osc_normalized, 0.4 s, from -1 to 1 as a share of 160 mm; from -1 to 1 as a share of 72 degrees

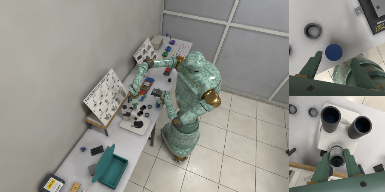R 571 -54 285, 1 0 -100, 31 95 0, 30. L 281 -139 82, 4 -35 -93, -100 -10 -1, 62. Base. Camera 880 818 1443, -27 -61 -75, -92 40 1

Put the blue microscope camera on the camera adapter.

[-0.003, 0.001, -0.004, -0.004, 0.001, -0.060, 1.00, 0.000, 0.000, 0.000, 0.000, 0.000, 0.000, -0.12, 0.000, 0.000, 0.000]
